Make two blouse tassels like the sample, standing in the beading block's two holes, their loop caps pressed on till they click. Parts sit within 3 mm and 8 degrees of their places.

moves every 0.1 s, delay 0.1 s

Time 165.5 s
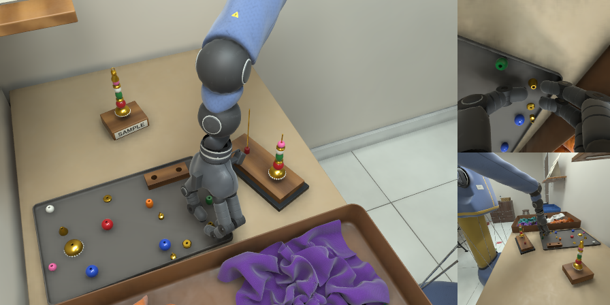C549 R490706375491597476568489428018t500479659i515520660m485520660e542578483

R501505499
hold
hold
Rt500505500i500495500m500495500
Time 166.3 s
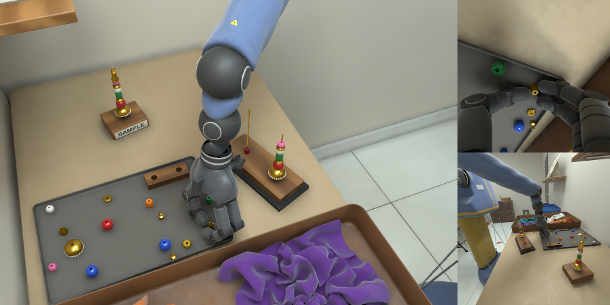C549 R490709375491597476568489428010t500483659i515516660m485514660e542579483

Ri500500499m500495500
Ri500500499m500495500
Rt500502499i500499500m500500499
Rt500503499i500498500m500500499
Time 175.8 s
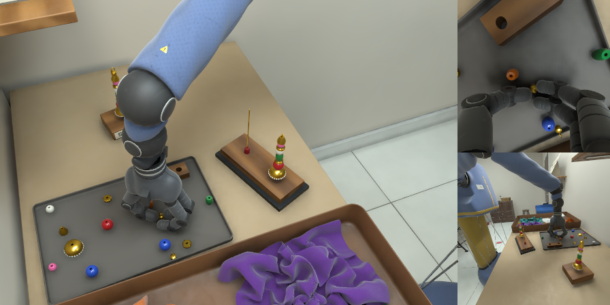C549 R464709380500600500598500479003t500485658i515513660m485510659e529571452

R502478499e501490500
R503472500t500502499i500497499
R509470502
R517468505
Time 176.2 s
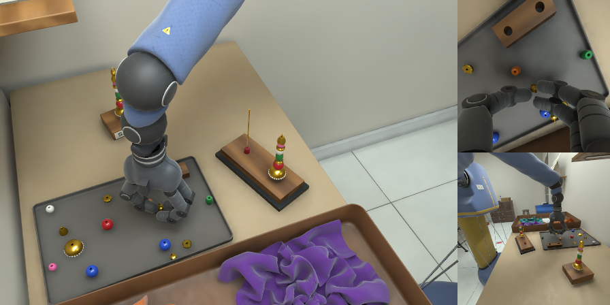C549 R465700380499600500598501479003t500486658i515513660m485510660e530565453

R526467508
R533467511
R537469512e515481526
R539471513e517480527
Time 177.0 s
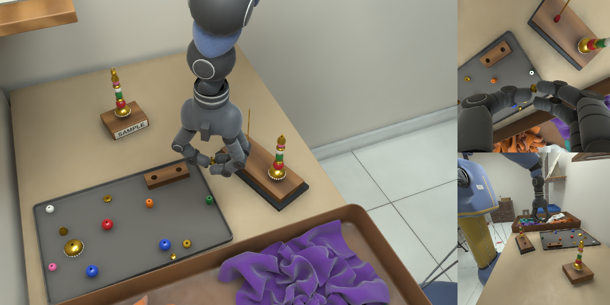C549 R494674391498600500598502479003t500486659i515513660m485510660e544549478

R544480514e520491526
R545483514e521491526
R545485514e521495526
R544488514e520499525
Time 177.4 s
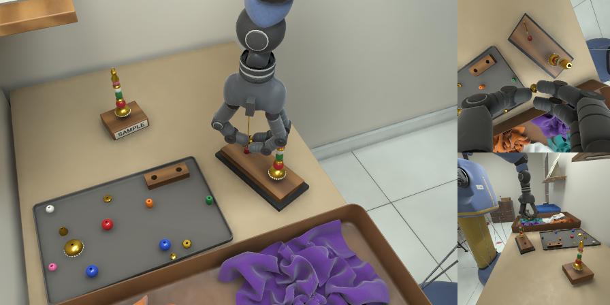C549 R513666398498600500598502479003t500486659i515513660m485510660e554544490

R538490512e517500520
R528494509e513501516
R517496504
R507498501
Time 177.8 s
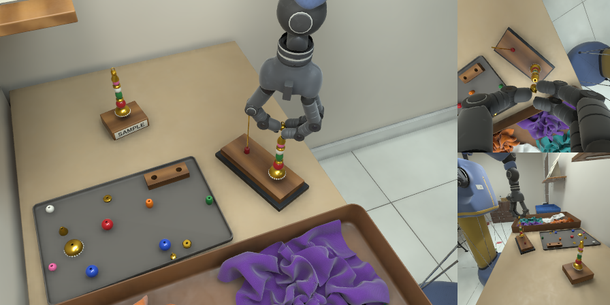C549 R528663404499600500598501479003t500486659i515513660m485510660e562543500

hold
R501499499
hold
hold
R501502500
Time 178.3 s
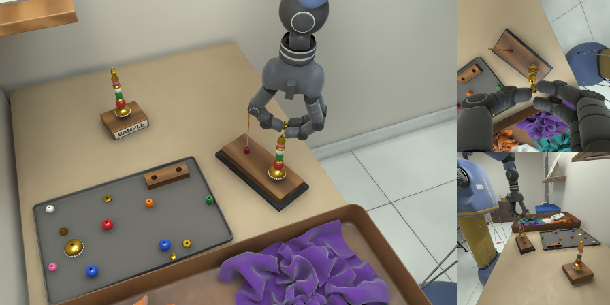C549 R528663404499600500598501479003t500486659i515513660m485510660e562543500

R499505500500500499500
R499505500
R500504500
R501503499
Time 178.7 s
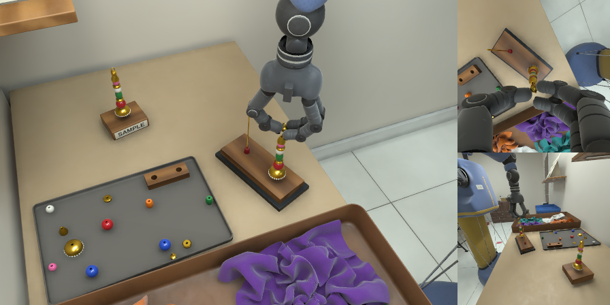C549 R528665404501600500598499479003t500486659i515513660m485510660e561544500

R501503499
R501503499
R501503499
R502503499
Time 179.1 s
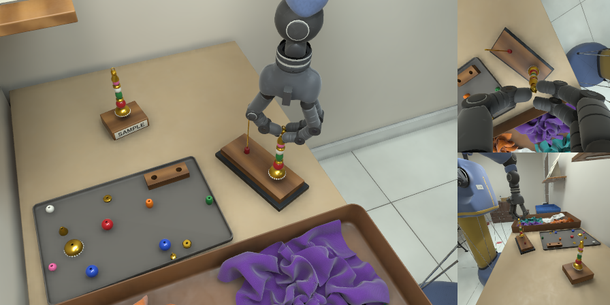C549 R528667404500600500598500479003t500486659i515513660m485510660e561546500

R502502499
R501501499
hold
hold
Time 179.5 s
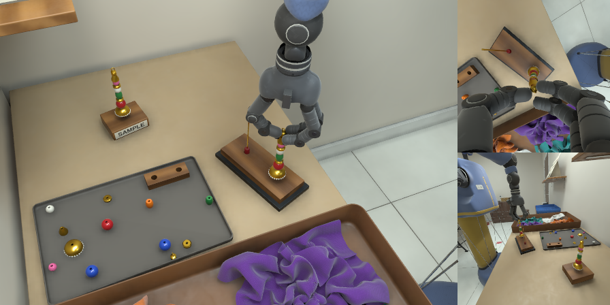C549 R528669404501600500598499479003t500486659i515513660m485510660e560546500

hold
Rt500501500i500498499
Rt500501500i500499500
Rt500498500i500502500m500502500
Rt500497500i500503500m500503500
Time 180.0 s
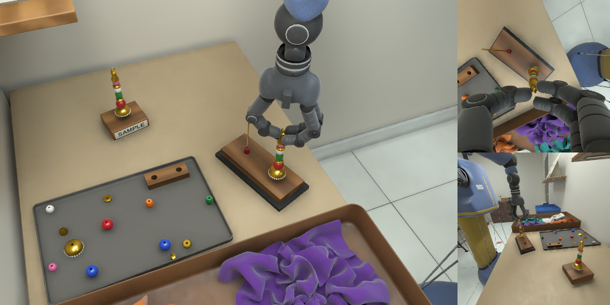C549 R528669404500600500598499479003t500486659i515513660m485510660e560547500

Rt500495500i500505500m500505500
Rt500494500i500506500m500509500
hold
hold
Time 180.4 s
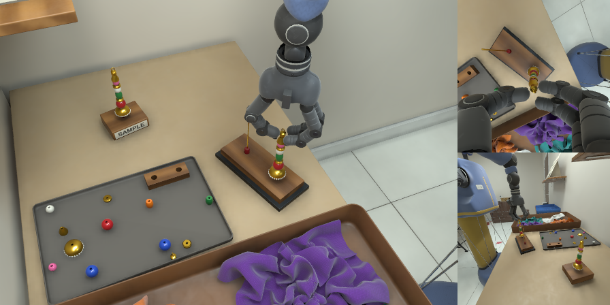C549 R528669404500600500598500479013t500481659i515518661m485515660e560546500

hold
hold
R501493499
R502484499
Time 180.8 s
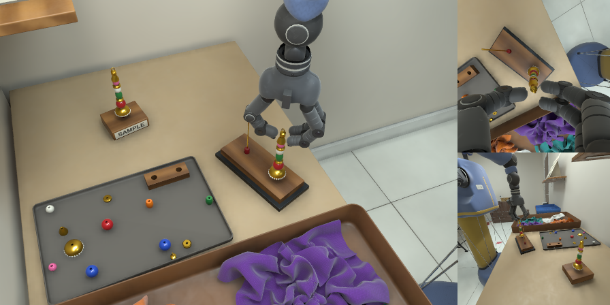C549 R528669404501600500598499479019t500478659i515520661m485520660e560546500

R502480499501504503500
R502482499502509506500e505490501
R501485500503513508500e503490499
R499487502503514509500e503486496
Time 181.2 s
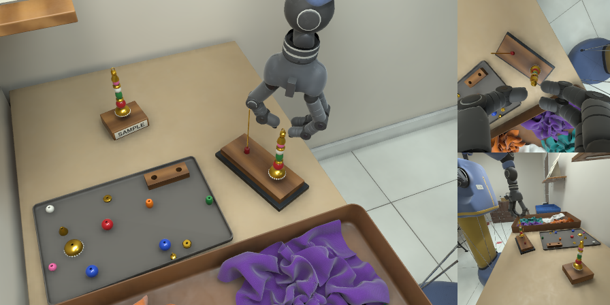C549 R528660405492600503594508467019t500478659i515520661m485520660e563541500

R497489504504514510500e501478489
R495492507505514509500e498478486
R494495508505514509500e496484486
R494496508506514508500e492491485
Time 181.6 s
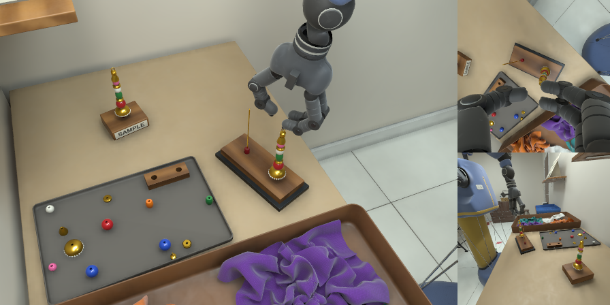C549 R525657408481598511584522451019t500478659i515520661m485520660e562533496

R496497506505511506500e492496487
R498498502
R501498500
hold
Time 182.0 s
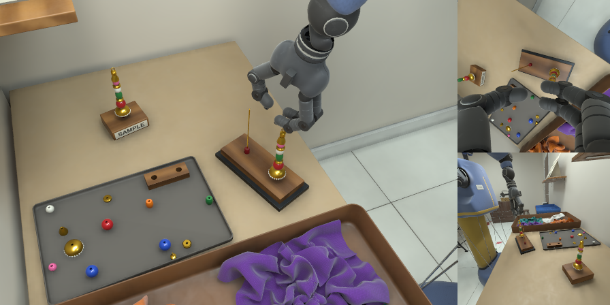C549 R523657410476595518576530442019t500478659i515520661m485520660e560530490

hold
hold
Rt500505506i500492502m500492502
Rt500509507i500489498m500490499
Rt500510505i500485492m500486492
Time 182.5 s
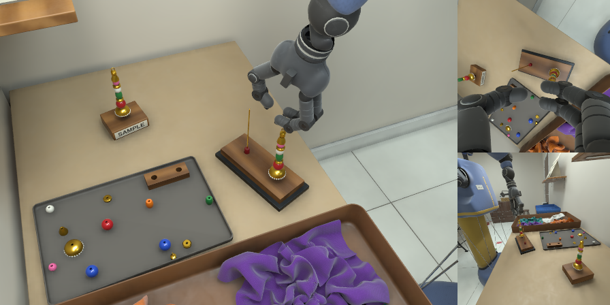C549 R523657410476595518576530442018t500479660i515519661m485519660e560530490

Rt500514500i500485491m500486491
Rt500517497i500486491m500486491
Rt500516496i500487490m500487490
Rt500513496i500487489m500488489
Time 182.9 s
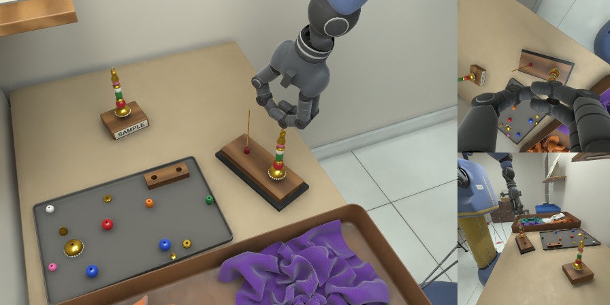C549 R523657410476595518576530442000t500492665i515504654m485504653e560530490

Rt500510497i500488489m500488489
Rt500507498i500489488m500489488
Ri500489488m500490488
Ri500490488m500491488
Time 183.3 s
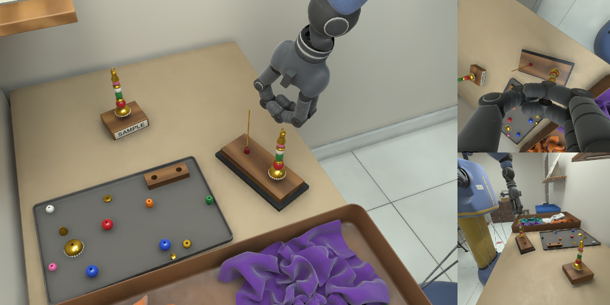C549 R523657410476595518576530442000t500500665i515493644m485491642e560530490

Ri500491488m500491488
Ri500491499m500492497
Rt500503497i500492487m500493489
Ri500492487m500493489
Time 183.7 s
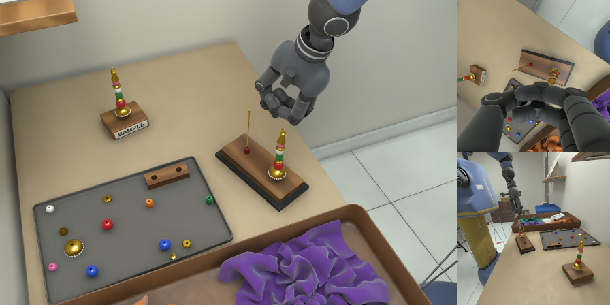C549 R523657410476595518576530442000t500502664i515484634m485482630e560530490

Rt500505496i500492487
Ri500494491
hold
hold
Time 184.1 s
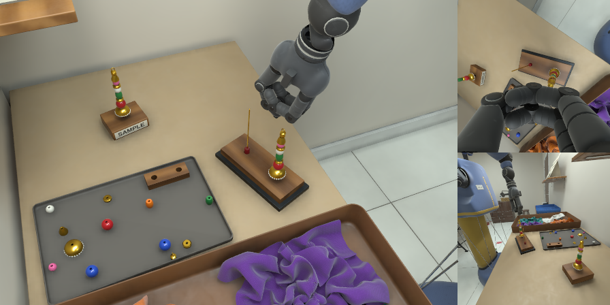C549 R523657410476595518576530442000t500504662i515476622m485476621e560530490

hold
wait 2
R501508499
R501518499
R501525499i500499498
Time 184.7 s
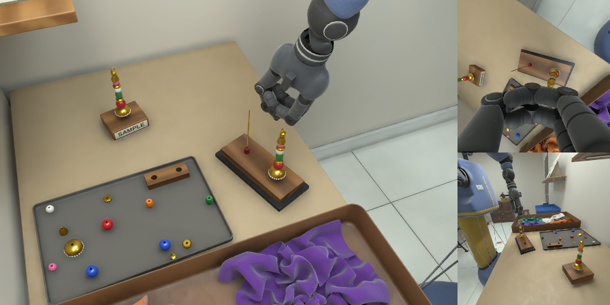C549 R523660410476595518576530442000t500504661i515476621m485476621e559531490

R501526499
R501522499e492514497
R501515499
R502508499
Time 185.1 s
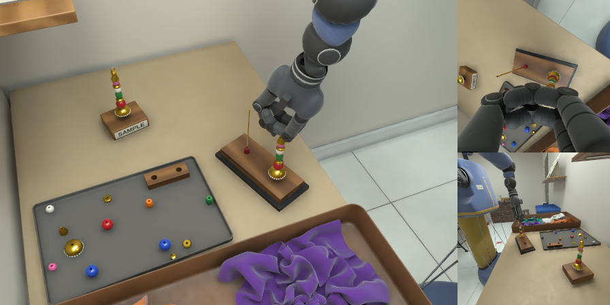C549 R523670410476595518576530442000t500504661i515476621m485476621e555537488

R501506499
R501506499
R501506499
Ri500499498m500499498
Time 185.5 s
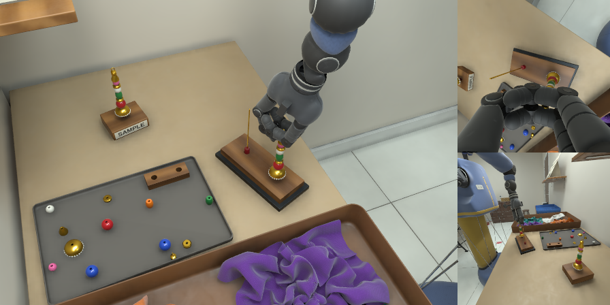C549 R523674410476595518576530442000t500504662i515475620m485475620e553540487

Rt500503498i500498497m500498498
Rt500503496i500498496m500497497
R501502500i500497495m500497496
hold
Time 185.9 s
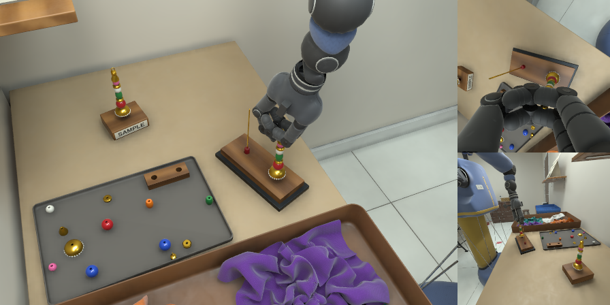C549 R523674410476596518576530442000t500503660i515475619m485474619e553540488

Rt500504495
hold
R501503499
R501505499
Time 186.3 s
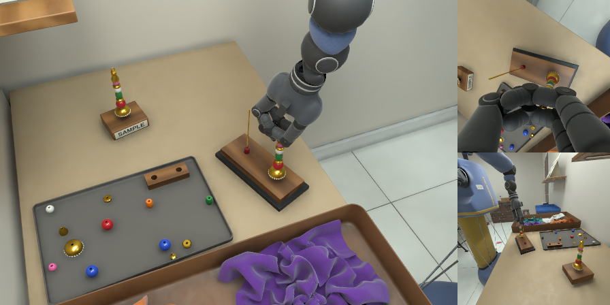C549 R523674410476596518576530442000t500504658i515474618m485474618e553541488

R501507499t500503503i500502502m500502502
R501508500t500506501i500503503m500503503
R501509500t500511494i500504505m500504505
R501511500t500510493i500503506m500503505
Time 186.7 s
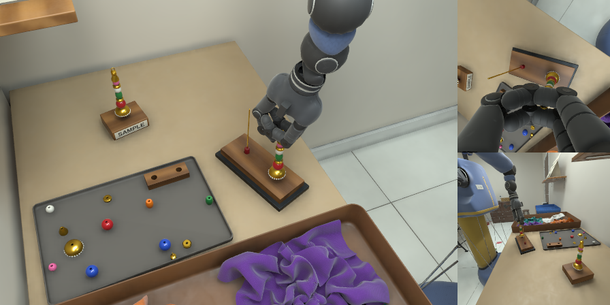C549 R523674409477596517576529442000t500504661i515476618m485476618e553541488

R501512501t500506495i500501507m500502506
Rt500504495i500499506m500500506
R502513501
R502512501
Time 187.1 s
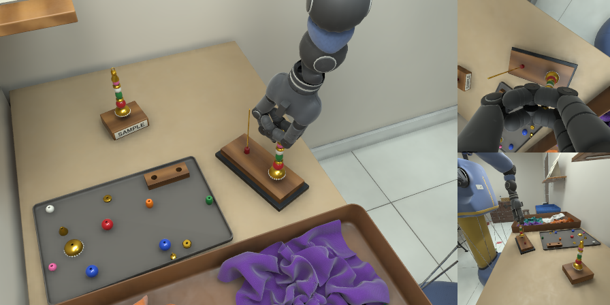C549 R523674409477596516576528442000t500504658i515474619m485475618e554542489

R502508501
R501504501
R501498501
R502493500
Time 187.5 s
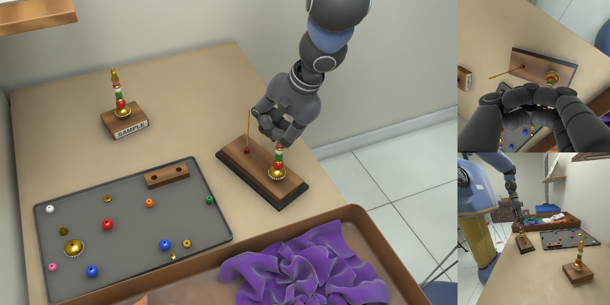C549 R523674410477596517576529442000t500505657i515475621m485475621e554541489

R502486499t500501503i500500496m500499497e503490498
R502478498t500501501i500499496
R502472498i500499497m500499497
R502468499t500502498
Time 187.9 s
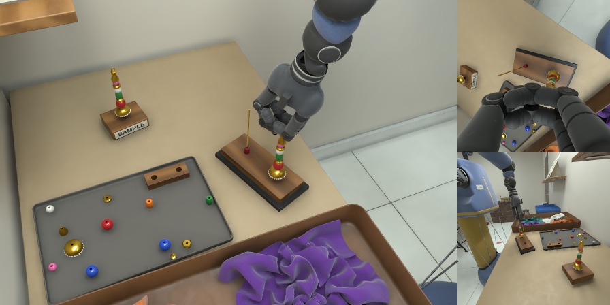C549 R523666410476595518576530442000t500505658i515476620m485476621e556535489

R502472500t500501499
R501479499t500501500e508488503
R500489499e504494501
Rt500501501
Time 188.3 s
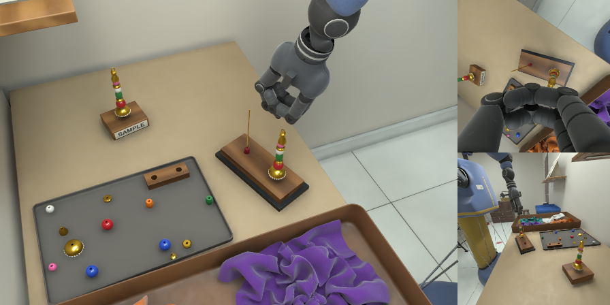C549 R523657410476595518576530442000t500505658i515476620m485476620e559530490

R501499499
Rt500500502
R502499499t500487501i500514525m500514525
R503500497498500498500t500482499i500539540m500539540
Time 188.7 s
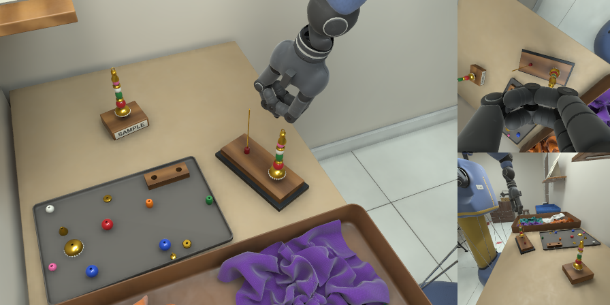C549 R523657410476595518576530442000t500505660i515476620m485476621e560530490

R504501495496500495500t500477500i500537533m500536533
R504501495496500494500t500485498i500528518m500528518
R504501495495500494500t500489498i500516509m500516509
R504501494495500493500t500495499i500512505m500512505
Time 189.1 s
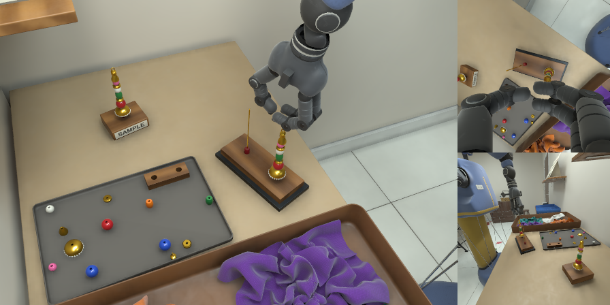C549 R524658408484598512578520440009t500481659i515512657m485512657e561533494

R504501494495500493500
R504501494495500494500
R504501494495500494500
R504502495495500494500
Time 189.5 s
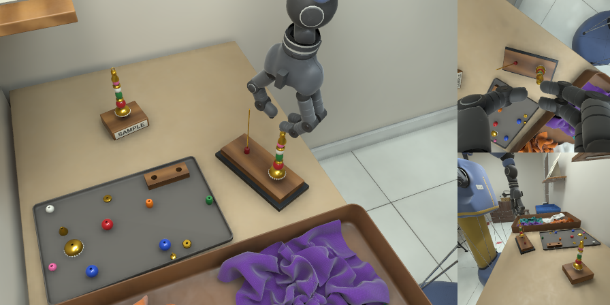C549 R526659406493600506579509440018t500478659i515519660m485519660e562535497

R504503496495500495500
R503506497497500497500
R502510498
R501512498e497506499
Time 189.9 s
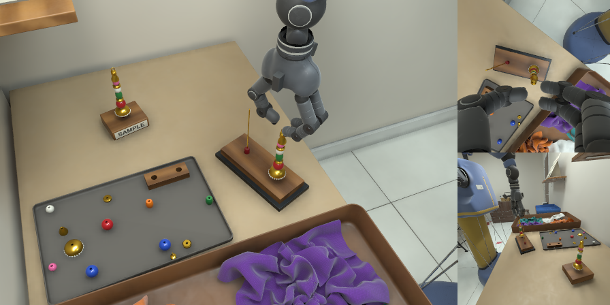C549 R527661405500600500580500439019t500478659i515520660m485519660e563539499

R501513499
R501512499
R501511499
R501506499
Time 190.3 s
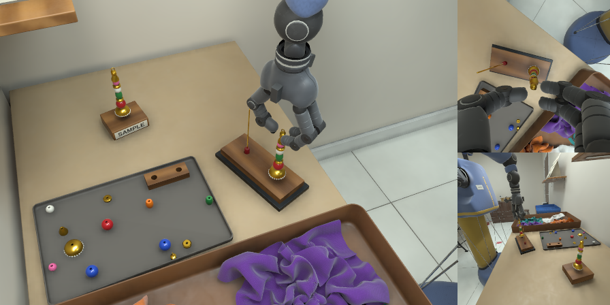C549 R527668404500600500580500439019t500478659i515520660m485519660e561541498

R502501499
hold
hold
Rt500506500i500496500m500496500
Rt500507500m500495500
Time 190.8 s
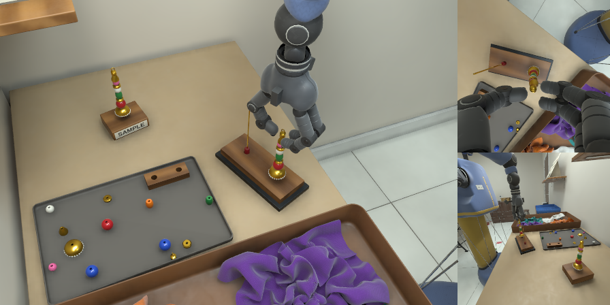C549 R527669404499600500580501439019t500478659i515520660m485519660e561543498

Ri500495500
Rt500504500i500495500m500495500
Rt500503500i500495500m500495500
Rt500503500i500495500m500495500
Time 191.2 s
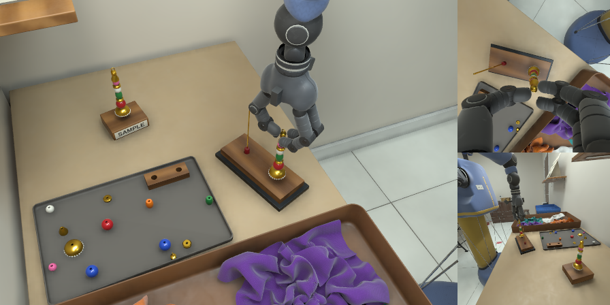C549 R527669404499600500580500439007t500485659i515515660m485515660e561543498

Rt500499499i500500501m500495500
Rm500495500
Rt500502498i500498498m500500499
Rm500501499
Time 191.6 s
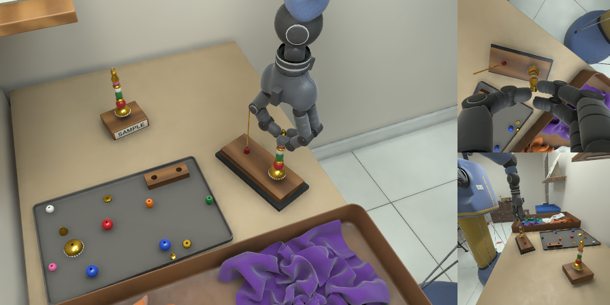C549 R527669404499600500580500439003t500485659i515513661m485508660e561543498

Rt500504499i500497499m500501499
R501497499t500503499
R500496499t500502499
R500495499
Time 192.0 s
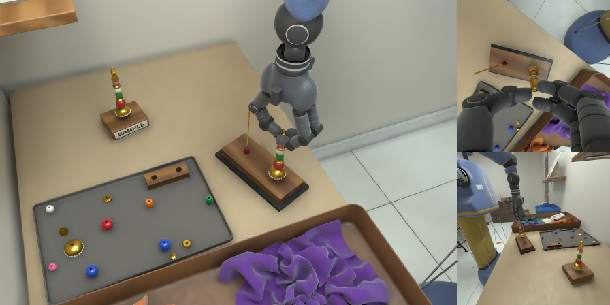C549 R527668404499600500580501439003t500486659i515513661m485509659e561542498

R501494499
R502494499
R502494499
R501496499
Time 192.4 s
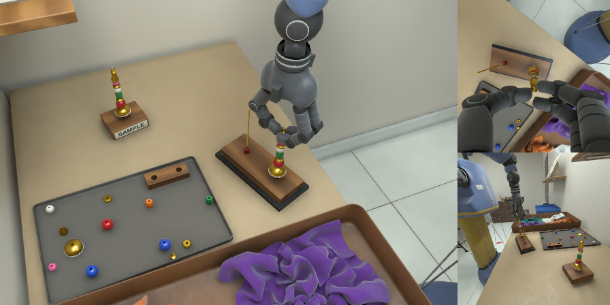C549 R527667404499600500580501439003t500486659i515513661m485509659e561542499

hold
hold
hold
R501501499t500503498
R501503499
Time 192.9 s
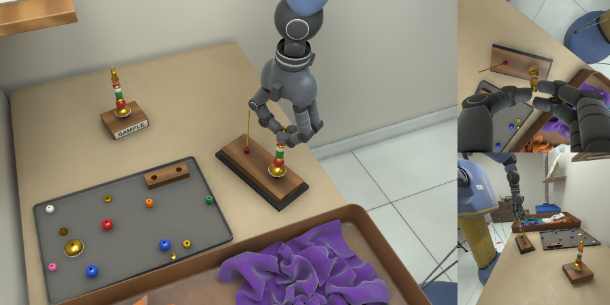C549 R527667404499600500580500439003t500486659i515513661m485509659e561542499

R501503499
R501503499
hold
R502500499
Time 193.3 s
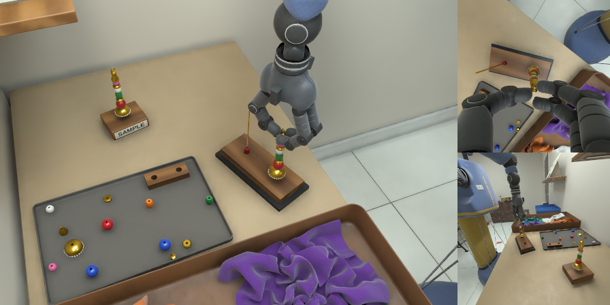C549 R527669404500600500580500439003t500486659i515513661m485509659e561543499

hold
R501499500
hold
R501499499
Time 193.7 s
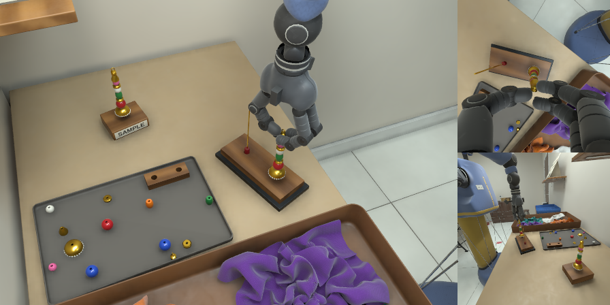C549 R527669405499600500580500439003t500486659i515513661m485509659e561543499

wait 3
Rt500501499i500498499
Rt500500501i500499500
Rt500498500i500502500m500502500
Rt500497500i500503500m500503500
Rt500496500i500505500m500505500
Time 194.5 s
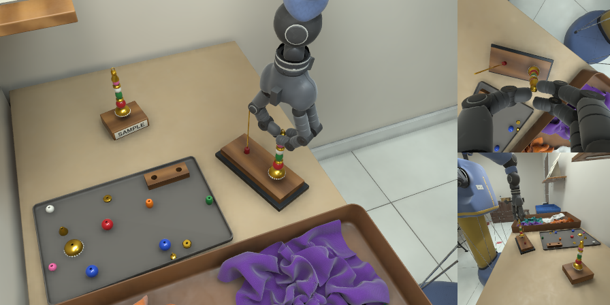C549 R527669404499600500580500439004t500485659i515514661m485510659e561543499

Rt500492500i500508500m500510501
Rt500485500i500514500m500517501
Rt500488500m500515501
Ri500508499
